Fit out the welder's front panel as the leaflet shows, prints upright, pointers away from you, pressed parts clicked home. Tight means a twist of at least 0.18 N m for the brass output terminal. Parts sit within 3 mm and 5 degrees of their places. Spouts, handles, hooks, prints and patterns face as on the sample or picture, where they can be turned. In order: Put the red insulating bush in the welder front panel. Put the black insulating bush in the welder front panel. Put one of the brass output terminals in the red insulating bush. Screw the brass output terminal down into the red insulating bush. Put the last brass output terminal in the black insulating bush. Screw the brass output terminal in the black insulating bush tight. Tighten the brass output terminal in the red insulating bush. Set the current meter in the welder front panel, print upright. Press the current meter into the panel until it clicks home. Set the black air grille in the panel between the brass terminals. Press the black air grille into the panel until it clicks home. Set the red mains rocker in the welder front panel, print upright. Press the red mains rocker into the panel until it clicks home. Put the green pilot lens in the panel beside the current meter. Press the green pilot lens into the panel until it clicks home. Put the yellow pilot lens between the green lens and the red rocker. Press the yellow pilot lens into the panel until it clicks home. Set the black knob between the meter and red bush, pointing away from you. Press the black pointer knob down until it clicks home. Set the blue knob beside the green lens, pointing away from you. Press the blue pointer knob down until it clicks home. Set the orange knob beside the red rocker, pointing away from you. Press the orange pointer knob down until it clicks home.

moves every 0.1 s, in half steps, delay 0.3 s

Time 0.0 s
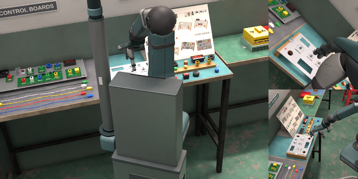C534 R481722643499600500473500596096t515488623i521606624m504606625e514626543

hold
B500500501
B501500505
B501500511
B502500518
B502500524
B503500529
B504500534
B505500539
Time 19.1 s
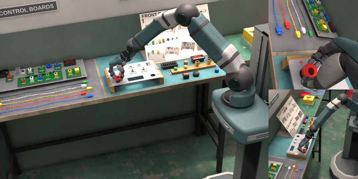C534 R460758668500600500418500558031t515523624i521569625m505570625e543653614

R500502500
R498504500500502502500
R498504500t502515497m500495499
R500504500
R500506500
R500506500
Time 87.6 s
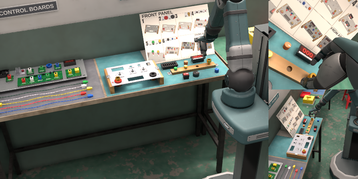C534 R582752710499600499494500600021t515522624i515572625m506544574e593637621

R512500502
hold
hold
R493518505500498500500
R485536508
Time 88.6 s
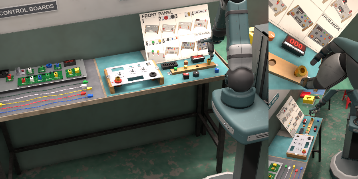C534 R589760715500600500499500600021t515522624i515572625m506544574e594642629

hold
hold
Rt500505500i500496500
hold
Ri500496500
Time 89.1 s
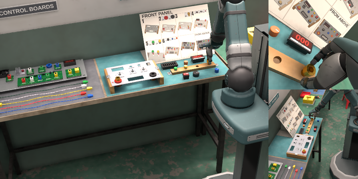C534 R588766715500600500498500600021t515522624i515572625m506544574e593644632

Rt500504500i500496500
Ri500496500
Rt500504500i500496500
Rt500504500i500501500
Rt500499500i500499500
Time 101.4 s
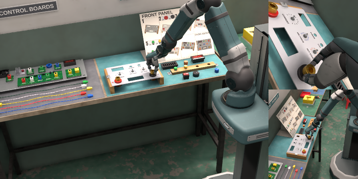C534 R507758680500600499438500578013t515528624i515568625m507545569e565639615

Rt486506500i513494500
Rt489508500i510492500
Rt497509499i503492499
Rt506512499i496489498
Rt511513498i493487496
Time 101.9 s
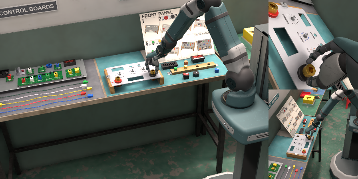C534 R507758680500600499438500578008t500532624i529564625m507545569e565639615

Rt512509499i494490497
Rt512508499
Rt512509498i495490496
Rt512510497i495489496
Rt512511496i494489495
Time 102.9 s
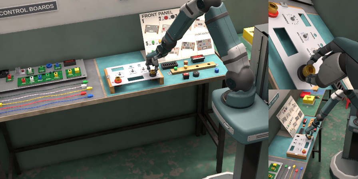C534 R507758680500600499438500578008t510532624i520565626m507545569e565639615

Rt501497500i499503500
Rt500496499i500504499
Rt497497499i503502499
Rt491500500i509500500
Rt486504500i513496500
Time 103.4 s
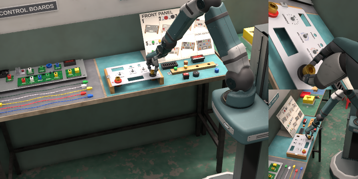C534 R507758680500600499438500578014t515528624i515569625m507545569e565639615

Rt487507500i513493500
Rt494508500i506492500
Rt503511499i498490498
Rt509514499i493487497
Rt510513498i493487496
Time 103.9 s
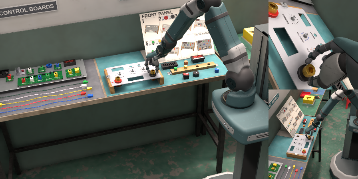C534 R507758680500600499438500578006t499533624i531563625m507545569e565639615

R500500500t512508499i495490497
Ri495490496
Rt513509498i494490496
Rt513510497
Rt512511496i494489496
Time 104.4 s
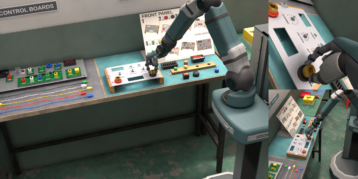C534 R507758680500600499438500578003t503535624i527561625m507545569e565639615

Rt512513495i495488495
Rt511514495i495487495
Rt510515495
Ri498486496
Rt502498500i498502500
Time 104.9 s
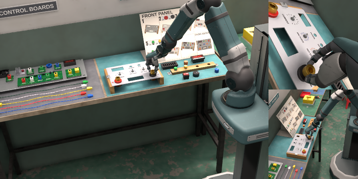C534 R507758680500600499438500578008t511531624i519565626m507545569e565639615

Rt500495499i499504500
Rt498496499i501504499
Rt493498500i506501500
Rt488503500i512497500
Rt486507500i513494500
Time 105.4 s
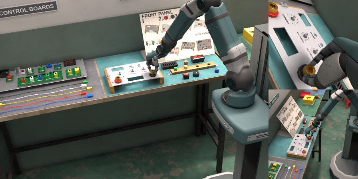C534 R507758680500600499438500578014t514527624i515569625m507545569e565639615

Rt491508500i509493500
Rt499509500i502491499
Rt508512499i496488498
Rt511514498i493486496
Rt512509499i494490497
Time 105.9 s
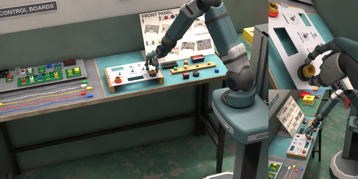C534 R507758680500600499438500578004t500535624i530562625m507545569e565639615

hold
Rt512509498i494490496
Rt512510497
Rt513511496i494489495
Rt512512495i494488495
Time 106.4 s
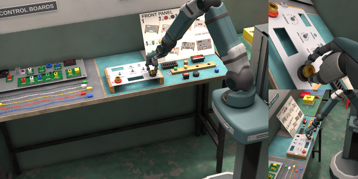C534 R507758680500600499438500578003t504535625i526561626m507545569e565639615

Rt512513495
Ri496486495
Rt509515495
Rt502499500i497501500
Rt501496500i499504500
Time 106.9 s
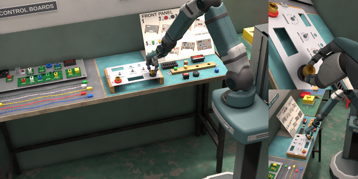C534 R507758680500600499438500578009t512531624i518565626m507545569e565639615

Ri500504500
Rt496498499i505502499
Rt490501500i510499500
Rt485505500i513495500
R500500500t487507500i511493500
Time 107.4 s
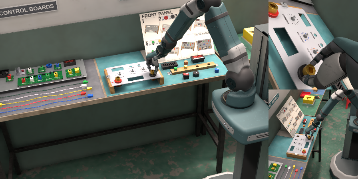C534 R507758680500600499438500578015t514527624i516569625m507545569e565639615

Rt495509499i504492499
Rt505511499i498489498
Rt511514498i494487497
Rt513509499i494489497
hold
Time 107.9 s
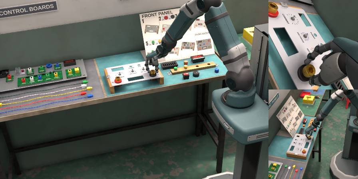C534 R507758680500600499438500578001t501537624i529560625m507545569e565639615

Ri494490496
Rt512510498i494490496
Rt512510496i494489495
Rt512512495i494488495
Rt512513495i495487495
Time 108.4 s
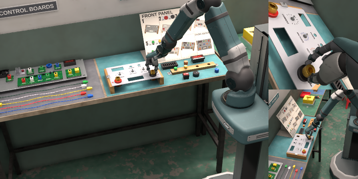C534 R507758680500600499438500578004t504534625i525562626m507545569e565639615

Rt511514495i496487495
Ri497486495
Rt504500500i497500500
Rt502497500i499502500
Rt501496500i500504500
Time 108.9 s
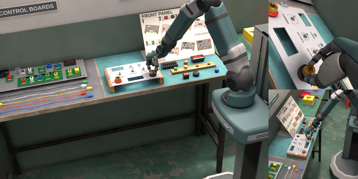C534 R507758680500600499438500578009t513531624i517565625m507545569e565639615

Rt498497499i502503499
Rt492499500i507500500
Rt487503500i512496500
Rt486507500i513493500
Rt492508500i508493500
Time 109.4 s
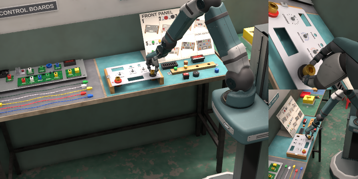C534 R507758680500600499438500578015t512527624i518569625m507545569e565639615

Rt501510499i500491499
Rt508513498i494487497
Rt511514498i493486496
Rt512508499i494490497
hold
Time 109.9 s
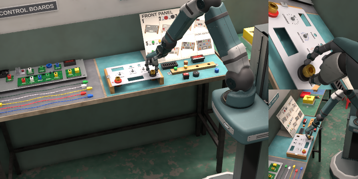C534 R507758680500600499438500578001t501537624i529560625m507545569e565639615

Rt513509498i495490496
Rt512510497i494489495
Rt513511496i494489495
Rt512512495i494488495
Rt511514495i495487495
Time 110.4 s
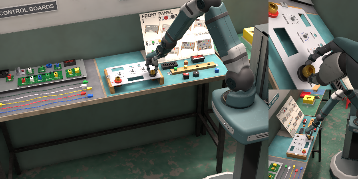C534 R507758680500600499438500578006t506533624i524563626m507545569e565639615

Rt510515495
Rt508515495
R500500500t501499500i498501500
Rt500495500i499504500
Rt499496500i500504500
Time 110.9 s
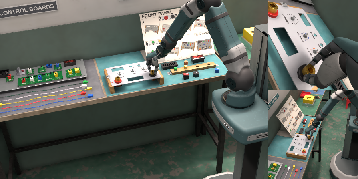C534 R507758680500600499438500578009t515531624i516566625m507545569e565639615

Rt495498500i505502500
Rt489502500i511498500
Rt486506500i514494500
Rt489508499i510492499
Rt497509499i503492499
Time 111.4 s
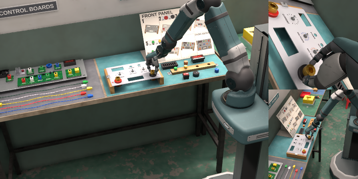C534 R507758680500600499438500578015t509527624i521569626m507545569e565639615

Rt506512499i496489498
Rt510513498i493487496
Rt512509499i494490497
hold
Rt513509498i495490496
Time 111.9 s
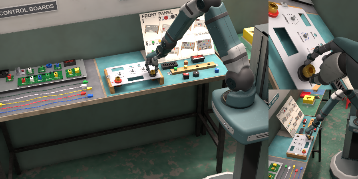C534 R507758680500600499438500578001t501537624i528560625m507545569e565639615

Rt512510497i494490496
Rt513511496
Rt512512496i494488496
Rt512513495i495487495
Ri496487495
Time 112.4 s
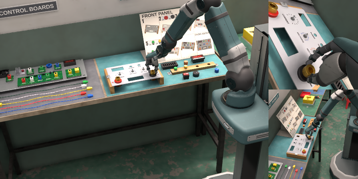C534 R507758680500600499438500578006t506533624i523563626m507545569e565639615

Rt509515495i498486495
Rt503500500i498500500
Rt501497500i499503500
Rt500496500i499504500
Rt497497499i503503499
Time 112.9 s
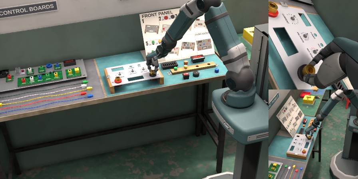C534 R507758680500600499438500578010t514530624i515566625m507545569e565639615

Rt491500500i508500500
Rt487505500i513496500
Rt487507500i513493500
Rt494508499i507492499
Rt503511499i499490498
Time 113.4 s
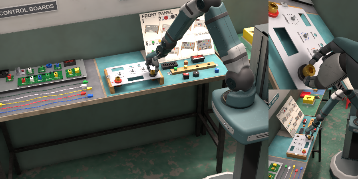C534 R507758680500600499438500578014t506528624i523568625m507545569e565639615

Rt509513498i493487497
Rt511513498i493487496
Rt512509499i495490497
Ri495490497
Rt512509497i494490496
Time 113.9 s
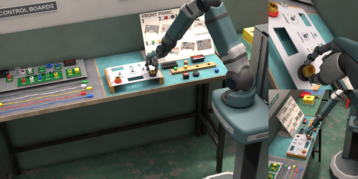C534 R507758680500600499438500578001t502536624i528560625m507545569e565639615

Rt512510497i493490496
Rt512512496i493489495
Rt512513495i494488495
Rt511514495i496487495
Rt509515495i497486496
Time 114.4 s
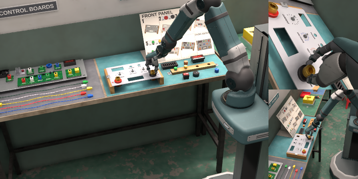C534 R507758680499600499438500578007t508532625i522563626m507545569e565639615

hold
Rt501498500i499502500
Rt499496500i500504500
Rt498496499i502504499
Rt493499499i506501499
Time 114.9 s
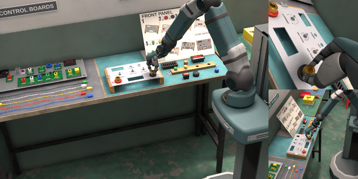C534 R507758680500600499438500578010t515530624i515566626m507545569e565639615

Rt488503500i512498500
R500500500t486506500i513494500
Rt490508500i509493500
Rt499509499i502491499
Rt507512499i495488498
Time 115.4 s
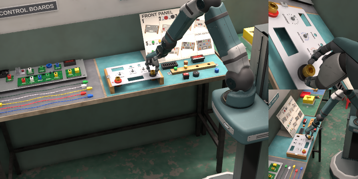C534 R507758680500600499438500578009t501531624i529565625m507545569e565639615

Rt511513498i493486496
Rt512509499i494490497
hold
Rt513509498i495490496
Ri494490496
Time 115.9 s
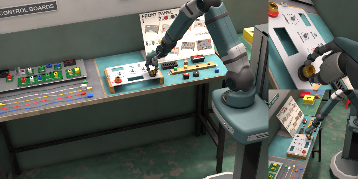C534 R507758680500600499438500578001t501536624i528560625m507545569e565639615

Rt513511496i494489495
Rt513512496i494488495
Rt512513495i495487495
Rt511514495i496487495
hold
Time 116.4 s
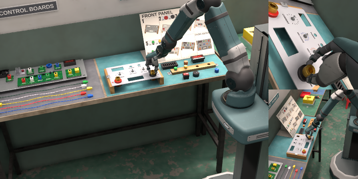C534 R507758680500600499438500578007t508532624i522564626m507545569e565639615

Rt502499500i497501500
Rt501496500i499504500
Rt500496500
Rt496498500i504502500
Rt490501500i509499500
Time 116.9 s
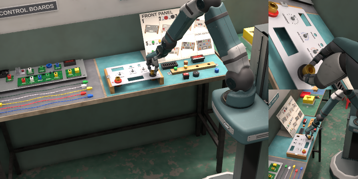C534 R507758680500600499438500578012t514529624i515567625m507545569e565639615

Rt486505500i513495500
Rt488507500i512493500
Rt496509499i505492499
Rt505512499i498489498
Rt510514498i493486496
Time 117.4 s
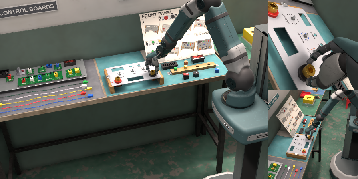C534 R507758680500600499438500578007t499532625i530564625m507545569e565639615

Rt512509499i493489497
Ri494490497
Rt512509498i494490496
Rt512510497
Rt512511496i494489495
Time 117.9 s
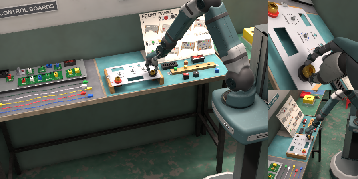C534 R507758680500600499438500578003t503535625i527561626m507545569e565639615

Rt511512495i494489495
Rt511513495i494488495
Rt510514495
Rt509515495i498486496
Rt502500500i497500500
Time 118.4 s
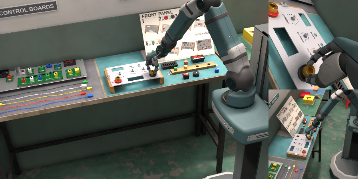C534 R507758680500600499438500578009t510531624i519565625m507545569e565639615

Rt501498500i499503500
Rt500496500i500504500
Rt498497499i503503499
Rt492499500i507500500
Rt487504500i512496500
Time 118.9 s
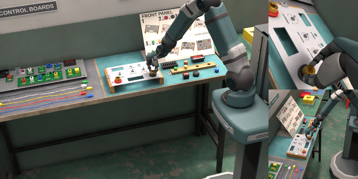C534 R507758680500600499438500578013t515528624i515568625m507545569e565639615

Rt486507500i513493500
R500502500t492508500i508493500
Rt501510499i500491499
R500500500t509513498i494487497
Rt511513498i493486496
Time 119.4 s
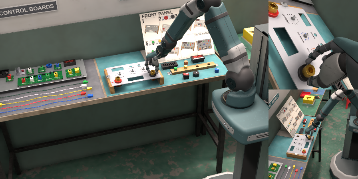C534 R507758680500600499438500578005t499534624i531562625m507545569e565639615

Rt512509499i494490497
Ri494490496
Rt512509498i494490496
Rt512511496i494490495
Rt512512496i494489495
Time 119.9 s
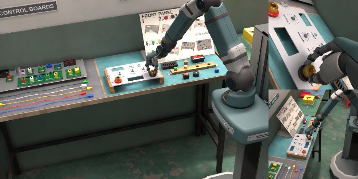C534 R507758680500600499438500578004t504534625i526561626m507545569e565639615

Rt512513495i495488495
Rt511514495i496487495
Ri497486496
Rt508515495
Rt502499500i498501500
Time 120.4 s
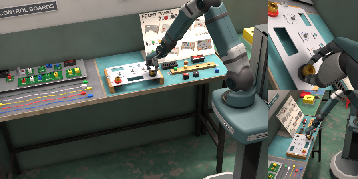C534 R507758680500600499438500578009t511531624i519565625m507545569e565640615

Rt501496499i499504499
Rt499496499i500504499
Rt495498500i505502500
Rt488502500i510498500
Rt485506500i513494500
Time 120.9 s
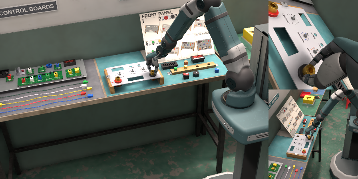C534 R507758680500600499438500578014t515528624i516569625m507545569e565639615

Rt489508500i510492500
Rt497509499i503492499
Rt506512499i496489498
Rt511513498i493487496
Rt512509499i494489497
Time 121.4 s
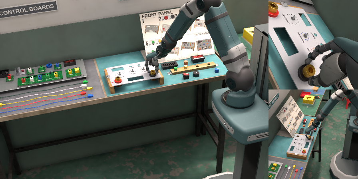C534 R507758680500600499438500578004t499534624i530562625m507545569e565639615

Rt512508499i495490497
Rt512509498i495490496
Rt512510497i494489496
Rt513511496
Rt513512496i494488495
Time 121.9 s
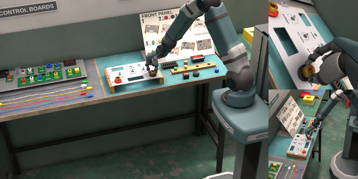C534 R507758680500600499438500578003t503535624i526562626m507545569e565639615

Rt513513495
Rt511514495i496487495
Rt509515495
Rt503500500i497500500
Rt501497500i499503500
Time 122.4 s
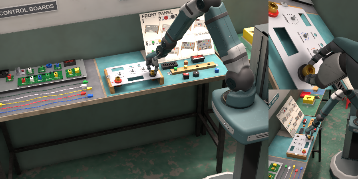C534 R507758680500600499438500578009t512531624i518565625m507545569e565639615

Rt500496500i499504500
Rt497497500i503502500
Rt491500500i509500500
Rt486504500i513496500
Rt487507499i512493499
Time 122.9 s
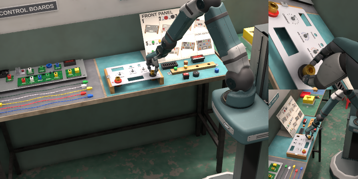C534 R507758680500600499438500578015t514527624i516569625m507545569e565639615

Rt494508499i506492499
Rt503511499i499490498
Rt510513499i494487497
Rt511513498i494487496
Rt512509499i495490497
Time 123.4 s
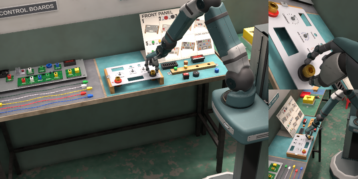C534 R507758680500600499438500578002t500536624i530561625m507545569e565639615

Ri494490496
Rt512509498
Rt512510497i493489496
Rt513511496i494489496
Rt513512495i494488495
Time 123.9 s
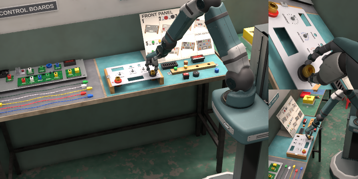C534 R507758680500600499438500578003t504535624i526562625m507545569e565639615

Rt512514495i495487495
Rt511515495
Ri499486496
Rt502498500i499502500
Rt500495500i499504500
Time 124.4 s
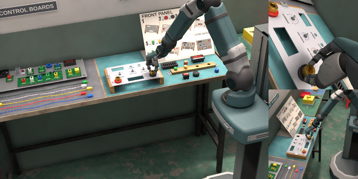C534 R507758680500600499438500578009t513531624i516565625m507545569e565639615

Rt498496500i501504500
Rt493499500i506501500
Rt488503500i512497500
R500500500t486507500i513494500
Rt490508499i509493499
